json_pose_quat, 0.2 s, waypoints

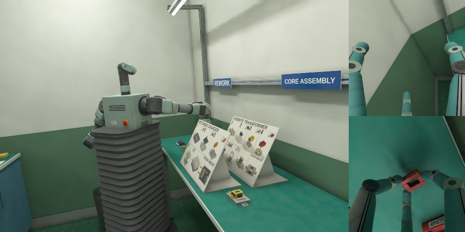R 646 -269 37, 1 0 -100, -37 -93 0, 36, tips 0 -18 146, 32 18 147, -20 12 147. L 449 316 270, 94 -33 -7, -33 -94 -5, 142, tips 0 82 147, 71 -41 147, -71 -41 147. Base. Camera -1048 -1073 520, 82 54 -16, 54 -84 -9
{"right": {"position": [0.646, -0.269, 0.037], "rotation": [0.001, 0.982, -0.191, 0.005], "gripper": 0.036, "thumb": [0.000, -0.018, 0.146], "index": [0.032, 0.018, 0.147], "middle": [-0.020, 0.012, 0.147]}, "left": {"position": [0.449, 0.316, 0.270], "rotation": [0.098, 0.719, -0.138, 0.674], "gripper": 0.142, "thumb": [0.000, 0.082, 0.147], "index": [0.071, -0.041, 0.147], "middle": [-0.071, -0.041, 0.147]}, "base": [0.000, 0.000, 0.000]}

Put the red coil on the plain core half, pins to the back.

{"right": {"position": [0.629, -0.279, 0.091], "rotation": [0.001, 0.975, -0.216, 0.057], "gripper": 0.021, "thumb": [0.000, -0.011, 0.143], "index": [0.020, 0.012, 0.144], "middle": [-0.008, 0.005, 0.142]}, "left": {"position": [0.449, 0.316, 0.271], "rotation": [0.098, 0.718, -0.139, 0.675]}}
